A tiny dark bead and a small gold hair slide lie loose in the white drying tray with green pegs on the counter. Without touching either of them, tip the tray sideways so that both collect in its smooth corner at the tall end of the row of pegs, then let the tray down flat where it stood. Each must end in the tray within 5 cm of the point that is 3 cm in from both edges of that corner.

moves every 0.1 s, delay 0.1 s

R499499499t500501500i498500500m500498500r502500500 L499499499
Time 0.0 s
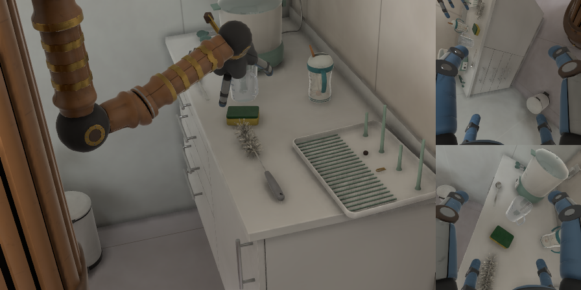C533 R495697653494562579597523489195t500390679i609500679m500609679r391500679e418669533 L318697640572567518496530405196t500610679i610500679m500390679r390500679e295667529

Rt500504501i493500502m500493502r507500502
Rt500523507i485500504m500485504r515500504
Rt500523507i485500504m500485504r515500504 L500500498
Rt500523505i485500503m500485503r515500503
Rt500523503i485500503m500485503r515500503
Rt500523502i485500502m500485502r515500502
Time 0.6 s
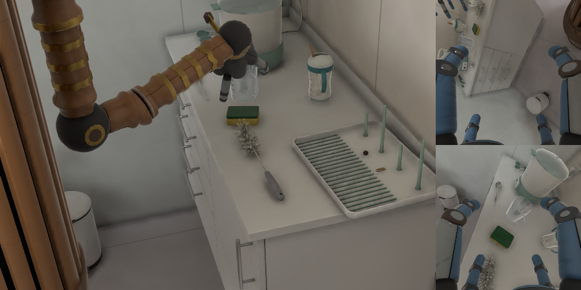C533 R495697653494562579597523489157t500415686i592500683m500592683r408500683e418669533 L318697640572567517496529405196t500610679i610500679m500390679r390500679e295667529

Rt500523500i485500501m500485501r515500501
Rt500523499i485500501m500485501r515500501
Rt500523497i485500500m500485500r515500500
Rt500524495i485500500m500485500r515500500
Rt500523493i486500499m500486499r514500499
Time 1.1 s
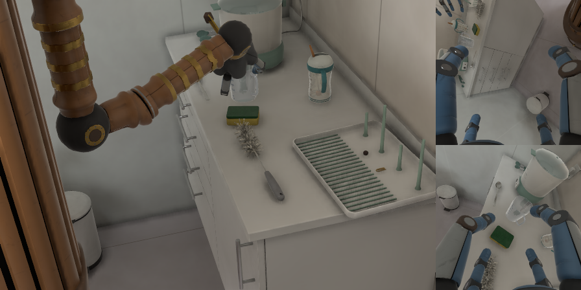C533 R495697653494562579597523489096t500453687i569500685m500569685r431500685e418669533 L318697640572567517496529405196t500610679i610500679m500390679r390500679e295667529

Rt500519494i488500499m500488499r512500499
Ri489500500m500489500r511500500
Ri490500500m500490500r510500500
R500499498i490500500m500490500r510500500
R499498497i489500499m500489499r511500499
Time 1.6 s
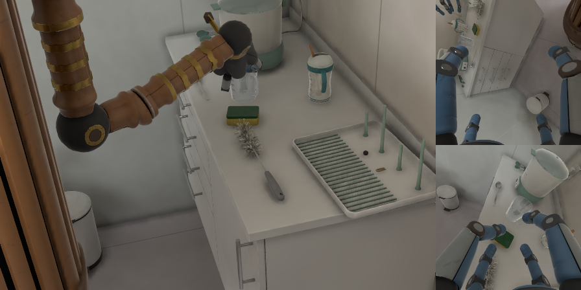C533 R495697653494562579597523489051t500480679i550500685m500550685r450500685e418669533 L318697640572567517496529405196t500610679i610500679m500390679r390500679e295667529

Ri489500498m500489498r511500498
Ri489500498m500489498r511500498
Ri489500498m500489498r511500498
Ri490500498m500490498r510500498
R501499498i490500497m500490497r510500497
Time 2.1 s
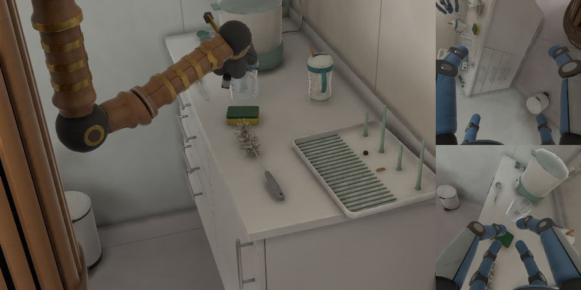C533 R495697652494562579597523489034t500480679i534500683m500534683r466500683e418669533 L318697640572567517496529405196t500610679i610500679m500390679r390500679e295667529

R506501493497501499500i490500497m500490497r510500497
R513503487494503499500i492500498m500492498r508500498
R522506479490504498500
R530510473486505497500
R534512470484506497500
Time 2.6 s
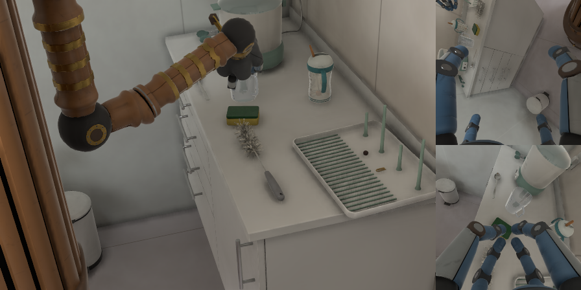C533 R501699647498568573597520484021t500480679i521500679m500521679r479500679e420669534 L318697640572567517496529405196t500610679i610500679m500390679r390500679e295667529

R535513470483507497500
R535514469483507497500
R534516469483507497500
R534517470483507497500 L499499499
R533519471483507496500
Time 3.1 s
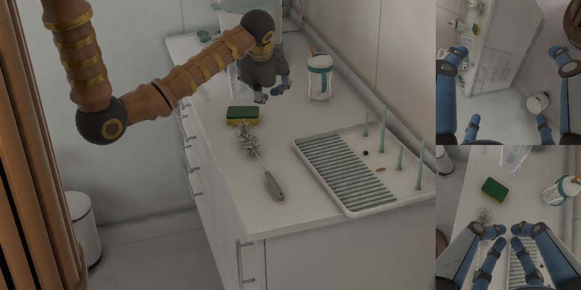C533 R520708629509587549594509468020t500480679i520500679m500520679r480500679e428669539 L318697640572567517496529405196t500610679i610500679m500390679r390500679e295667529

R532522471482506496500
R530525473483506496500
R526528477484507497500
R519529482485506497500
R511523489489504497500
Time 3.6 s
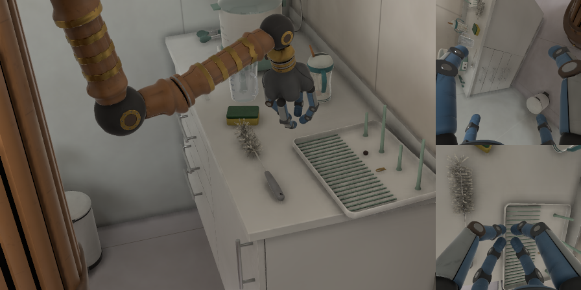C533 R537722613517597519590493456020t500480679i520500679m500520679r480500679e437667545 L318697640572567517496529405196t500610679i610500679m500390679r390500679e295667529

R504517495493503498500
R500508498496501498500
hold
hold
hold
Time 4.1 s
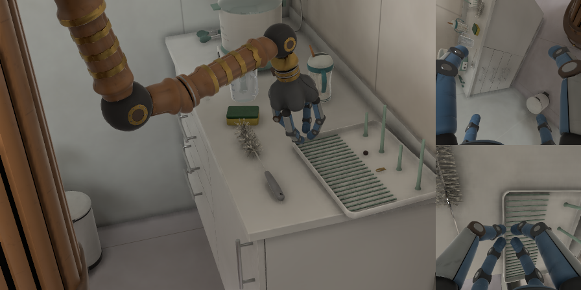C533 R540730610520598506588485454020t500480679i520500679m500520679r480500679e439667548 L318697641572567517496529405196t500610679i610500679m500390679r390500679e295667529

R500513498500501500500
R500526497
R500531496
R501529496501501500500
R500521496
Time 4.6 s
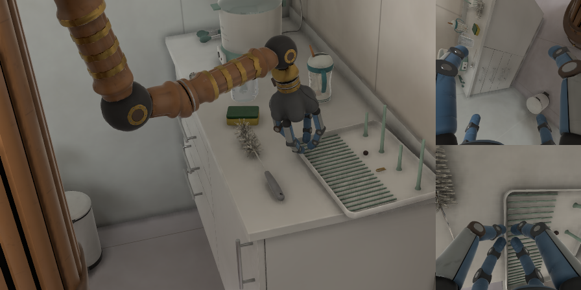C533 R540739609520598506587485453020t500480679i520500679m500520679r480500679e440667548 L318697640572567517496529405196t500610679i610500679m500390679r390500679e295667529

R499512497
R498507498
R498504498
R499501499
R499501499i499500499
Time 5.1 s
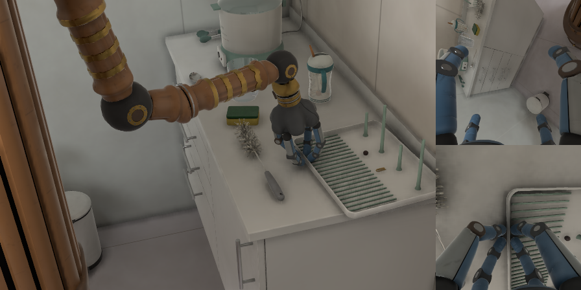C533 R540747609520598506587485452020t500480679i520500679m500520679r480500679e439667547 L318697640572567517496529405196t500610679i610500679m500390679r390500679e295667529

Rm500499499
hold
Rt500503500i498500500m500497500r504500499
Rt500505500i496500500m500496500r506500499
R499501499t500505500i496500501
Rt500505500i495500500m500495500r505500500
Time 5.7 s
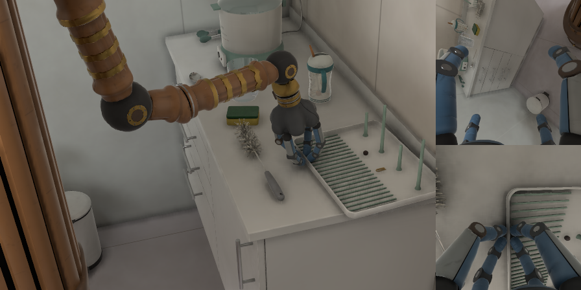C533 R541747609520598506587485452016t500483679i518500679m500518679r483500679e439667547 L318697640572567517496529405196t500610679i610500679m500390679r390500679e295667529

Ri501500500m500495500r504500500
Rt500504498i494499497m500495497r505500497
Rt500512492i481499488m499482488r517500488
Rt500520486i469499479m499471479r528500479
Rt500521485i468498477m498469477r529500478
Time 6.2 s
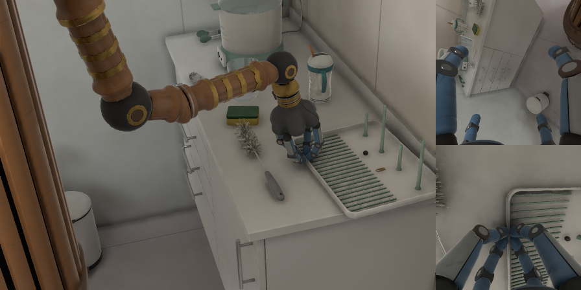C533 R540747609520598507587485452007t500488678i514501678m502514678r488500677e440667547 L318697640572567517496529405196t500610679i610500679m500390679r390500679e295667529

Rt500520486r528501479
R499500499
Rr528502480
hold
hold
hold
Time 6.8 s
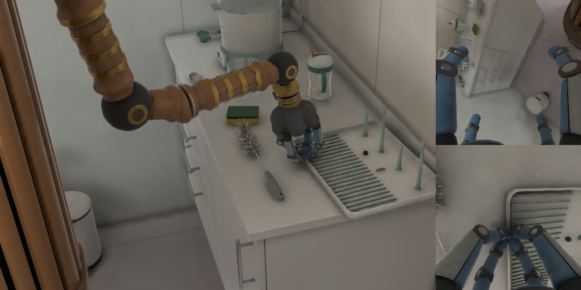C533 R540747609520598506587486452004t500489677i513502677m502513677r489499676e440667548 L318697640572567517496529405196t500610679i610500679m500390679r390500679e295667529

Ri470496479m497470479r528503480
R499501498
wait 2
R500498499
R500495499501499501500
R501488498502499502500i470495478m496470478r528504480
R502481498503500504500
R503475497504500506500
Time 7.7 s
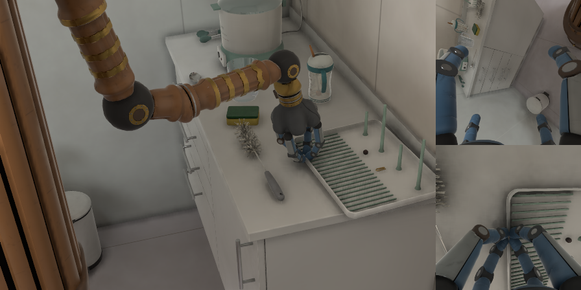C533 R541746609517598507587488453004t500489677i513502677m501513677r489499677e440666548 L318697641572567517496529405196t500610679i610500679m500390679r390500679e295667529

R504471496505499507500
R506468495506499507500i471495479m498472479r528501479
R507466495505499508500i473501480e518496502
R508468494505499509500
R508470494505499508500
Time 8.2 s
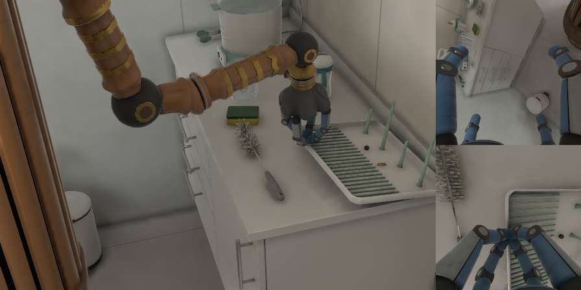C533 R543731607505599516588504453000t500491676i509499675m501510676r490500676e446665549 L318697640572567517496529405196t500610679i610500679m500390679r390500679e295667529

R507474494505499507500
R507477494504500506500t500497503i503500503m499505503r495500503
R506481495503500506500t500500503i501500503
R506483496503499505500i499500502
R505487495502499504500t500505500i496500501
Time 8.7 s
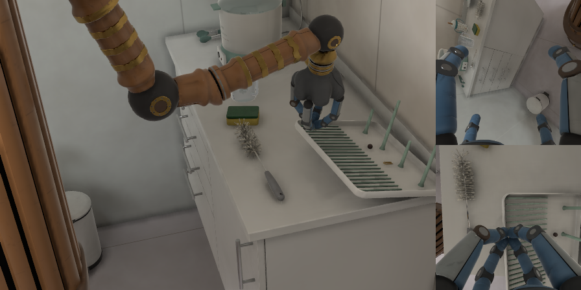C533 R546718605492597525587518455006t500488679i512500679m500514678r487500678e455662551 L318697640572567517496529405196t500610679i610500679m500390679r390500679e295667529

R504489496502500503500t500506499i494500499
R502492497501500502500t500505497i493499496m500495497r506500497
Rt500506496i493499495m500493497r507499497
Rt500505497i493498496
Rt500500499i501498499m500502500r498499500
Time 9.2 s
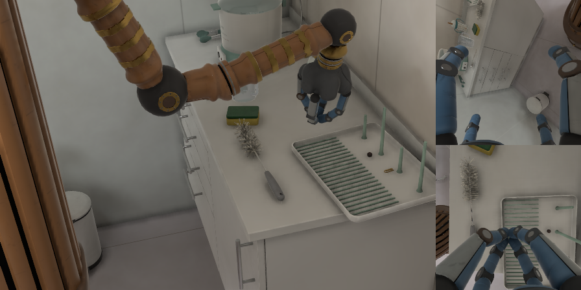C533 R548713604488595527587524456003t500491679i511502679m500513678r487501678e459661551 L318697640572567517496529405196t500610679i610500679m500390679r390500679e295667529

Rt500492500i506498501m500506501r494499501
Rt500492500i506499501r494499501
Rt500492500i506499501
Ri506500500r497500500
hold
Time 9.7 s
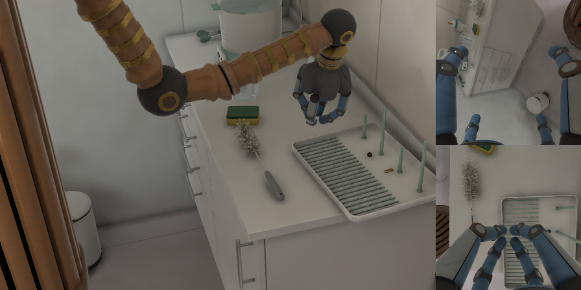C533 R548713604488595527587524456018t500481679i518500680m500519679r481500679e459661552 L318697640572567517496529405196t500610679i610500679m500390679r390500679e295667529

Ri501500499
Ri500500499
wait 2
R494506502498500497500
R488515505495500493500
R483524509493500490500
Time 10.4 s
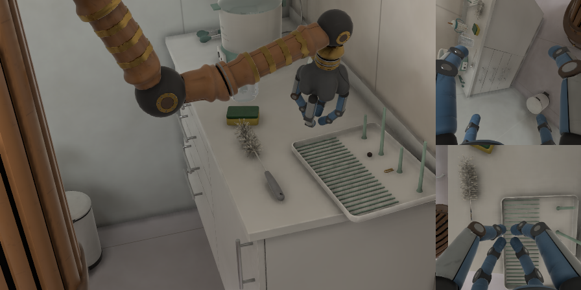C533 R547715605490596525587520456019t500480679i520500679m500519679r480500679e458661551 L318697640572567517496529405196t500610679i610500679m500390679r390500679e295667529

R481529512492499489500
R481533512492499489500
R483534512492500489500
R486533511493500490500
R490530510495500492500
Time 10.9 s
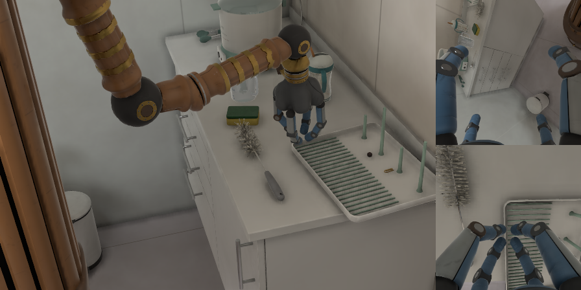C533 R538733611508599509589497455019t500480679i520500679m500519679r480500679e445665550 L318697641572567517496529405196t500610679i610500679m500390679r390500679e295667529

R492525508497500495500
R494520506499500497500
R496515503
R497511501
R499507500
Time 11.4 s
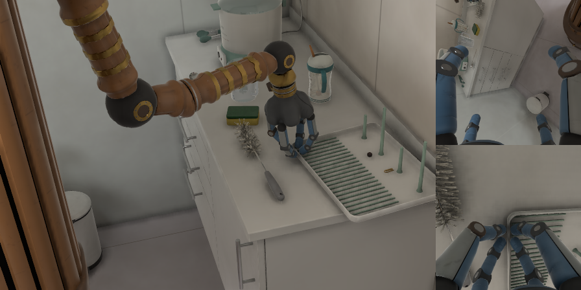C533 R536745615515599505589489456019t500480679i520500679m500519679r480500679e442666550 L318697640572567517496529405196t500610679i610500679m500390679r390500679e295667529

R499504499
Rm500501499
Rm501502500
R499501499
hold
Rt500504500i498500501m500498501r503500500
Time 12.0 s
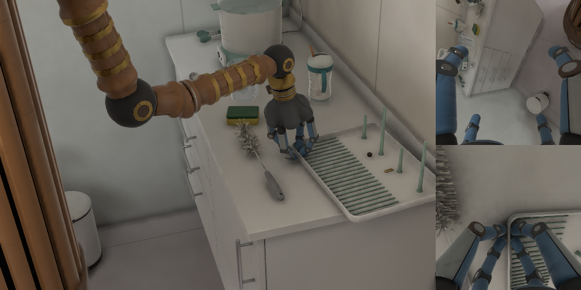C533 R536747616515599505589489456020t500480679i519500678m500520678r480500679e442666550 L318697640572567517496529405196t500610679i610500679m500390679r390500679e295667529

Rt500506500i496500501m500496501r505500500
Rt500506499i495500500m500495500r505500500
R499502498t500506500i499500500m500497500r506500500
R499503498t500506499i500500499m500500499r506500499
R498504498t500500499r506500499
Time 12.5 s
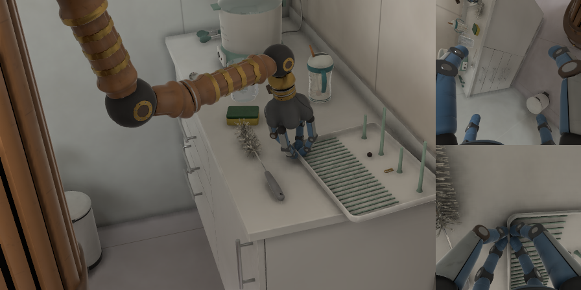C533 R536746616515599506589489456011t500487680i517500679m500517679r486500680e442666550 L318697640572567517496529405196t500610679i610500679m500390679r390500679e295667529

Rt500505497i493500497m500493497r506500497
Rt500514492i480499489m500479489r518500488
Rt500522486i469499480m500469480r529500479
Rt500523484i467498477m498467477r532500476
Rm497469478
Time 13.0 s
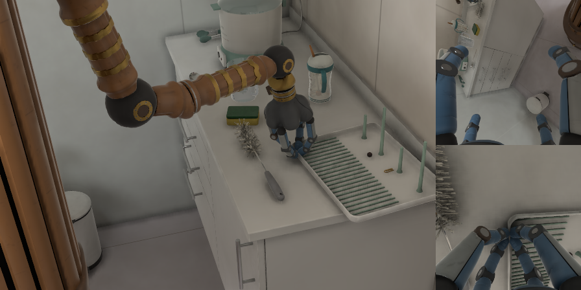C533 R536747616515599505589489456003t500491678i514502677m502514677r490501678e442666550 L318697641572567517496529405196t500610679i610500679m500390679r390500679e295667529

Rt500522485i469497478
Rm496469478
hold
R500500500
R500499502i470496478m495469478
R501499505500501500500
R501499508
R501499508501502499500
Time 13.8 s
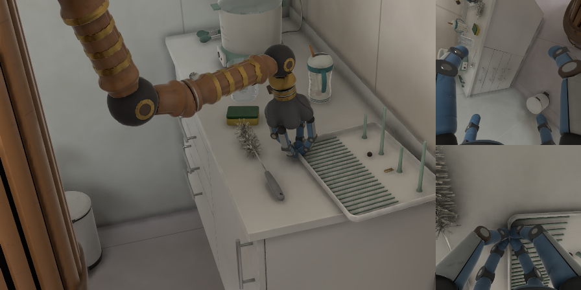C533 R536747617514599505589489455003t500491678i513502677m502514677r490500678e443666551 L318697640572567517496529405196t500610679i610500679m500390679r390500679e295667529

R501498506i470495479
R501493503501501501500
R501488500502500502500
R502481497503499503500i470494479m494470479
R502476496504500505500
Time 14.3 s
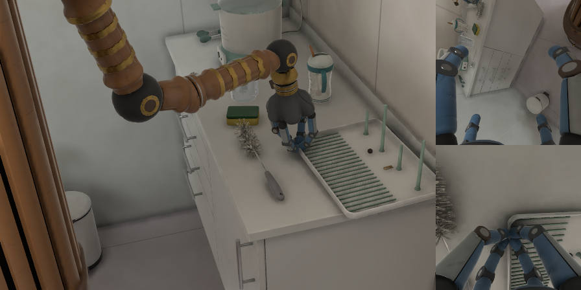C533 R537745620513599506588491453003t500491678i513502677m502513677r490500678e445665553 L318697641572567517496529405196t500610679i610500679m500390679r390500679e295667529

R503472496505500506500
R503473496505500506500
R504476496504500505500
R503481497502500504500
R502488498501500502500t501523484i470493479m493470478
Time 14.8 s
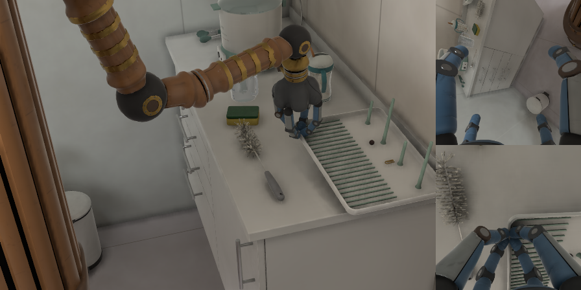C533 R538732619503599514588504453003t500491678i513502677m502513677r490500678e448664553 L318697640572567517496529405196t500610679i610500679m500390679r390500679e295667529

hold
hold
hold
R500492498501500501500
R502486496503500502500t501523484i471492479m492470479
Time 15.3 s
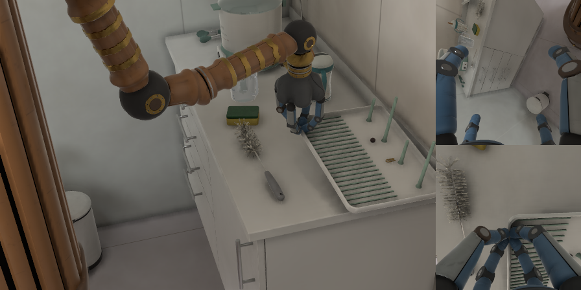C533 R539730618501599515588506453003t500491678i513502677m501513677r490500678e449664553 L318697641572567517496529405196t500610679i610500679m500390679r390500679e295667529

R504480495504500504500
R505477494505500505500
R506475494505500505500e512497499
R506476493505500504500
R506478493504500504500
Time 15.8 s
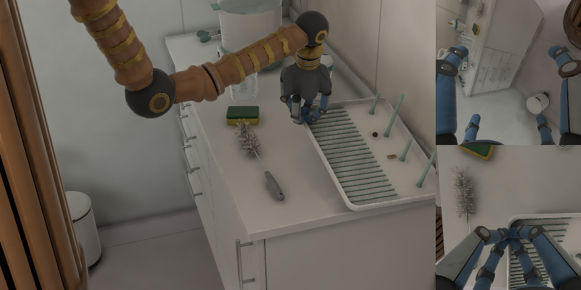C533 R541720617494597523587516454003t500491678i513502677m501513678r489500678e453663553 L318697640572567517496529405196t500610679i610500679m500390679r390500679e295667529

R505480493504500504500t501524483m491471479r531501476
R505482493504500504500t501524483
R505484494503500503500t501524483i471491479
R504486494503499503500t501524483
R503488495503499503500t501524483i472491480
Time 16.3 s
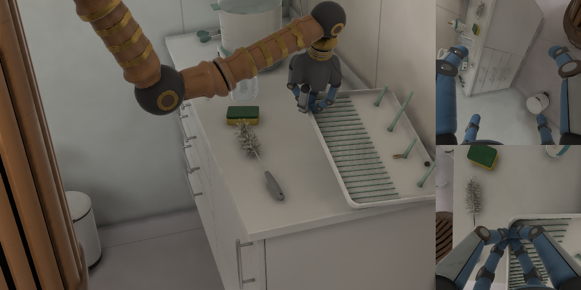C533 R544710614487594530586526456003t500491678i513502677m501513678r489500678e458661553 L318697640572567517496529405196t500610679i610500679m500390679r390500679e295667529

R503489496502500502500t501524483i472490480
R503491496501500501500t501524483r532502476
R502493497500500501500t501524483
R501494498500500501500t501524483
R501495499500500501500t501524483m491472480
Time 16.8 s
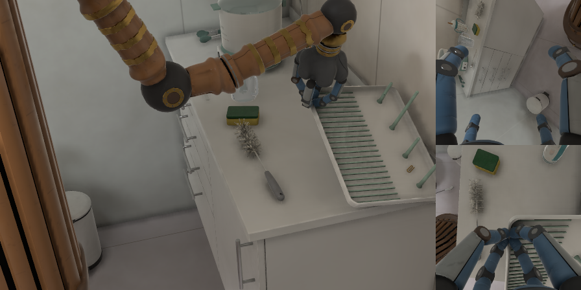C533 R546706612483593533585531457003t500491678i513502677m501513678r489500678e461660554 L318697640572567517496529405196t500610679i610500679m500390679r390500679e295667529

R501496499499499501500t501524483i472489480
R500497499499499500500t501524483
Rt501524483
Rt501524483
Rt501524483m490472480r532503476
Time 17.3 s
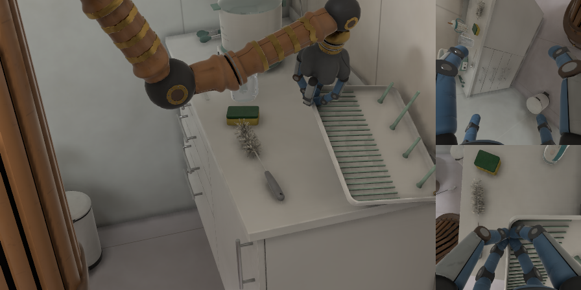C533 R546705612481593532585532457003t500491678i513502677m501513678r489500678e463659555 L318697641572567517496529405196t500610679i610500679m500390679r390500679e295667529

R499499499500500499500t501524483
R497504501499500498500t501524483i472488481
R494509503498500496500t501524483
R490517505496500494500t502524483
R489524507495500493500t502524483
R487530508494499492500t502524483i473487480
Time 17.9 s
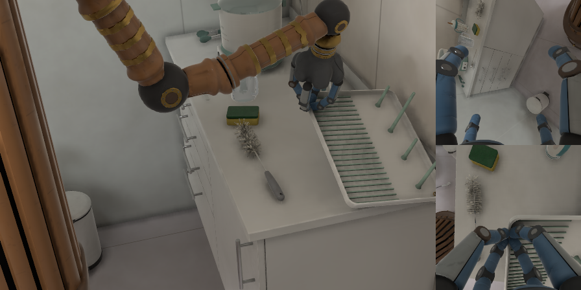C533 R544711614487595528586525456003t500491678i513502678m500513678r489500678e459660554 L318697640572567517496529405196t500610679i610500679m500390679r390500679e295667529

R488532508493499491500t502524483
R488534507493499490500t502525483
R490534506494499490500t502525483i473487481
R491533504494498490500t502525483m490473481r532504476
R493531503494498491500t502525482
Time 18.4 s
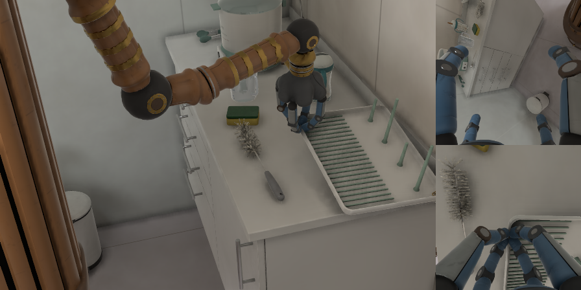C533 R539731619501599515589506455003t500491678i513502678m500513678r489500678e450664553 L318697641572567517496529405196t500610679i610500679m500390679r390500679e295667529

R494528502495498492500t502525482i473486481
R496523501496499493500t502525482
R497517501498499494500t502525482
R497512500498499495500t502525482
R497509499499499496500t502525482
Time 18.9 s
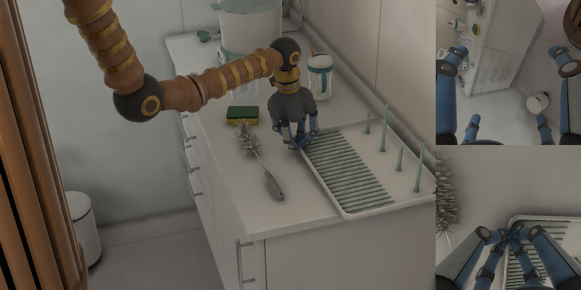C533 R537744620512599507590492457003t500491678i513502678m500513678r489500678e446665553 L318697641572567517496529405196t500610679i610500679m500390679r390500679e295667529

R499505499500500497500t502525482i473485480m489473481r532505476
R499502499500500498500t502525482
Rt502525481
R499498499501499499500t502525481
Rt502525481i473484480
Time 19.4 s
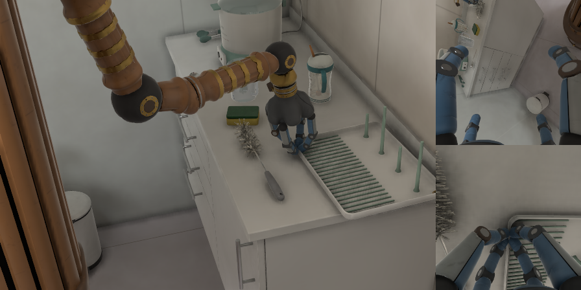C533 R537747620514599505590489457003t500491678i513502678m500513678r489500678e445665553 L318697640572567517496529405196t500610679i610500679m500390679r390500679e295667529

R500499499t501519487i478492485m496479487r525503483
R500500499t500507496i493496496m497493496r509502495
Rt500499500i501500500m500501500r499500500
Rt500499500r499500500
R499499498500500500500t500499500i501499500m499502500r498500500
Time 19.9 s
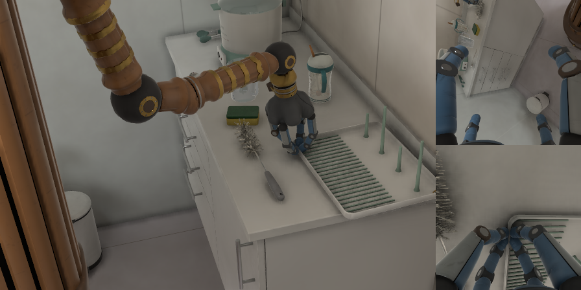C533 R537747620515599506590489458007t500489678i515503678m501515678r488499679e444665553 L318697640572567517496529405196t500610679i610500679m500390679r390500679e295667529

R499498498t500498500i502499500m499502500r498500500
R499497499t500494500i506498500m499506500r494500500
R499495499t500485501i513497500m498513500r488500500
R499492498t500483500i521497500m499519500r483501500
R500488497502500497500t500482500i520499501m500519501r481501501
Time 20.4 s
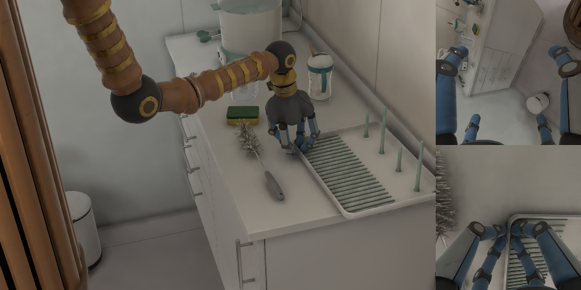C533 R537746620515599506590489458027t500477679i524501678m500524678r479499678e444665553 L318697641572567517496529405196t500610679i610500679m500390679r390500679e295667529

R500485495505500495500t500486500i514500501m500514501r484500501
R497478491507499492500i505500501m500507501
R494470487509499489500i501500500m500502500r495500500
R490466485511499487500
R487466485512499486500
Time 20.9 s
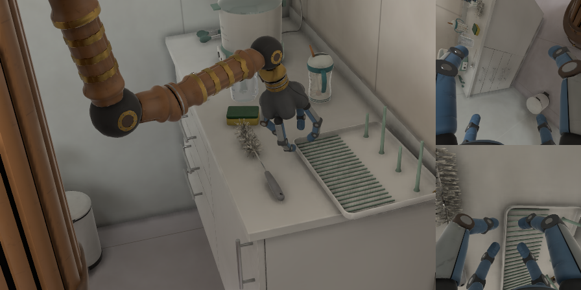C533 R536734616528594517588481457060t500460679i540500679m500540679r461500679e434668544 L318697640572567517496529405196t500610679i610500679m500390679r390500679e295667529

R483467485512499485500
R480469485512499485500e450498465
R478471484512499486500
R476472485512499486500
R475475487512499486500
